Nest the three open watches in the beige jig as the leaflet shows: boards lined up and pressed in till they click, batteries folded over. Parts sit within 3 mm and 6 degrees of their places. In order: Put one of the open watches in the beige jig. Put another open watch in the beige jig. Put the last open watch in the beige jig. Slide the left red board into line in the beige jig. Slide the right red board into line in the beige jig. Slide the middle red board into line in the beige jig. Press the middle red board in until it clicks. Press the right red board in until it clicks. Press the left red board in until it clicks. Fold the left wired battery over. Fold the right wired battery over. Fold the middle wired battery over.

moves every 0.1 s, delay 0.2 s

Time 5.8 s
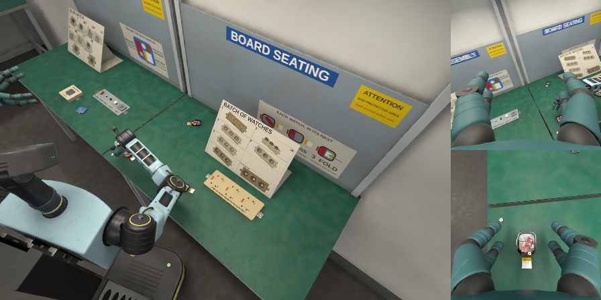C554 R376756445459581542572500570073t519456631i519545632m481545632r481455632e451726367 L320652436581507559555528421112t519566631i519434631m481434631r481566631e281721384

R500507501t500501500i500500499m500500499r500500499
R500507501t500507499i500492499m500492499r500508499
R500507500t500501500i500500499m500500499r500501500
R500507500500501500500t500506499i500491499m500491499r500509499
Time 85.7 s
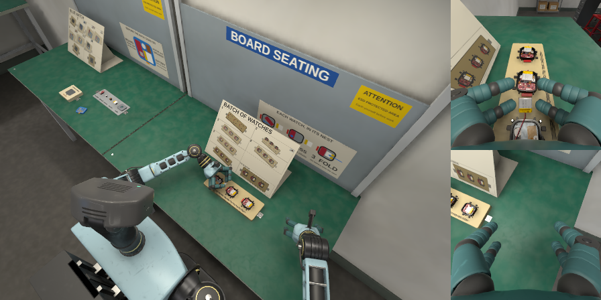C554 R575729330515582555597500474087t519448631i519552631m481552631r481448631e547687225 L508759389567550445437500423028t519522609i519478609m481478609r481522609e403741386

L490498488510501512500
L486494497510500512500
L485492505511500513500
L485493509512500514500
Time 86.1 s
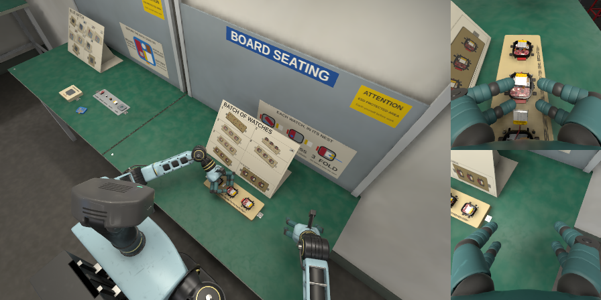C554 R575729330515582555597500474087t519448631i519552631m481552631r481448631e547687225 L509761384558564450435500424028t519522609i519478609m481478609r481522609e405740387

L485496512511500513500
L484499512508500510500
L484502512505500507500
L484505511
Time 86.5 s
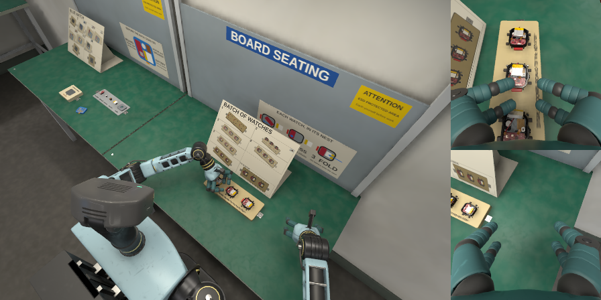C554 R575729330515582555597500474087t519448631i519552631m481552631r481448631e547687225 L504759386549577459435500424028t519522609i519478609m481478609r481522609e405735391

L487506509
L492504506
L495499503
L497493502
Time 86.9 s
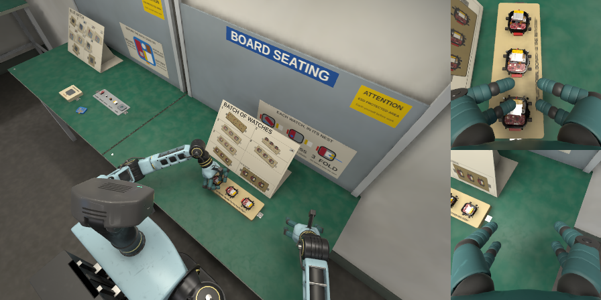C554 R575729330515582555597500474087t519448631i519552631m481552631r481448631e547687225 L499761390544582463436500424028t519522609i519478609m481478609r481522609e403734393

L497487504502500502500
L496481508504500504500
L495480511505501505500
L495483511504501505500
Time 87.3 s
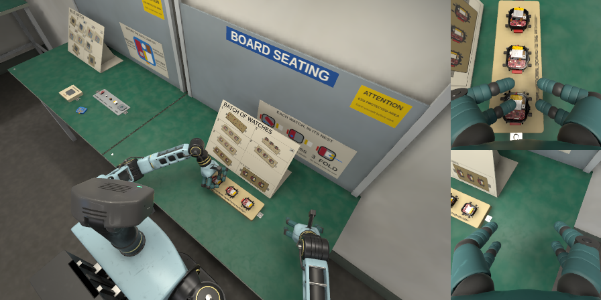C554 R575729330515582555597500474087t519448631i519552631m481552631r481448631e547687225 L498760391543582463436499424028t519522609i519478609m481478609r481522609e402733394

L496488509503500504500
hold
hold
L499499500
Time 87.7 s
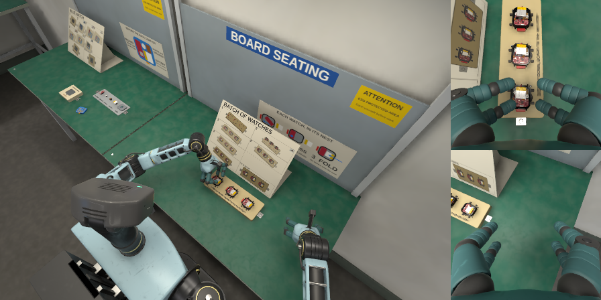C554 R575729330515582555597500474087t519448631i519552631m481552631r481448631e547687225 L497754395539586466435500424028t519522609i519478609m481478609r481522609e404729397

hold
hold
L499492499t500509506i500490506m500490506r500510506e504500499
L498484499t500519517i500478521m500478521r500522521
L497474496500498499500t500532521i500469521m500468521r500531521
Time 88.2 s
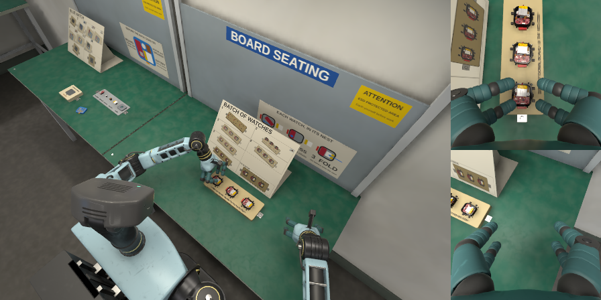C554 R575729330515582555597500474087t519448631i519552631m481552631r481448631e547687225 L497754395538587467435500424028t519522609i519478609m481478609r481522609e405729397

L496469493499496498500t500532514i500468514m500468514r500532514
L494468488498493498500t500521506
L492469484498491497500t500512500i500486500m500486500r500514500
L490472481497489496500m500493500
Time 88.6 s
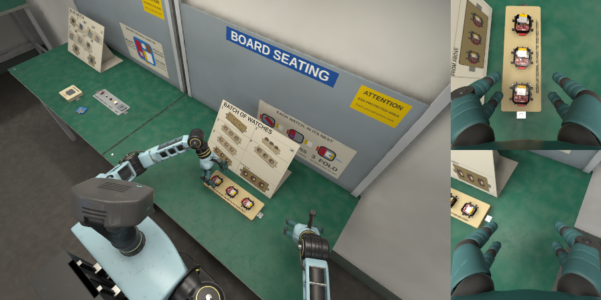C554 R575729330515582555597500474087t519448631i519552631m481552631r481448631e547687225 L497747394539586468437500423090t519554631i519448631m481448631r481552631e405728397

L490475480497489496500i500496500r500504500
L491478481497490496500t500501500
L492482484498491497500
L494489489
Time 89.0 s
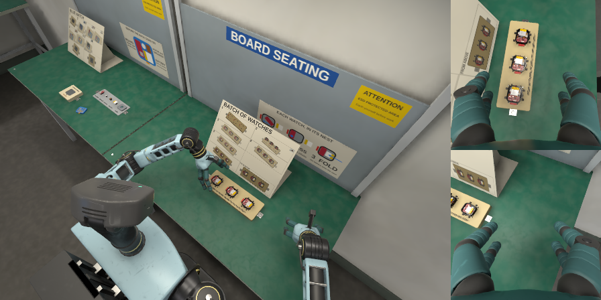C554 R575729330514582555597500474087t519448631i519552631m481552631r481448631e547687225 L494738389546584471446500416112t519566631i519435631m481434631r481565631e402728398

L496494494499497499500
hold
hold
hold
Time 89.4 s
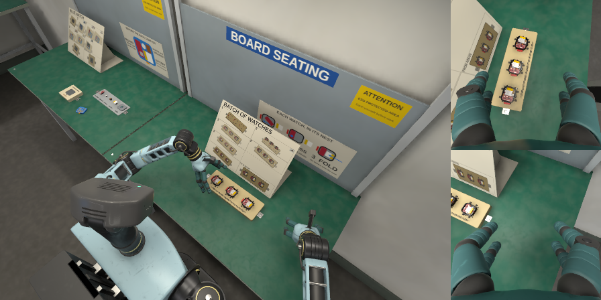C554 R575729330515582555597500474087t519448631i519552631m481552631r481448631e547687225 L493734385550582473453500412112t519566631i519434631m481434631r481566631e399728398

hold
hold
hold
hold
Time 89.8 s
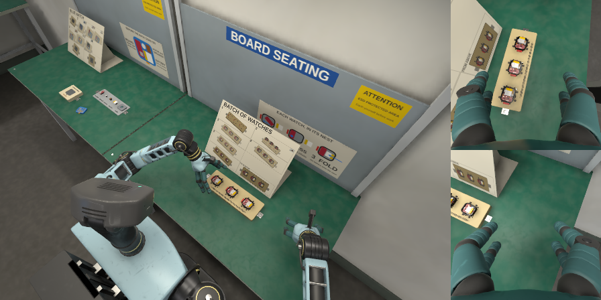C554 R575729330515582555597500474087t519448631i519552631m481552631r481448631e547687225 L493734385550582473453500412112t519566631i519434631m481434631r481566631e399728398

hold
hold
hold
hold
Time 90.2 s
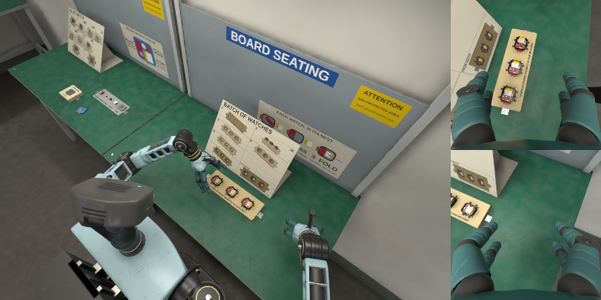C554 R575729330515582555597500474087t519448631i519552631m481552631r481448631e547687225 L493734385550582473453500412112t519566631i519434631m481434631r481566631e399728398

done
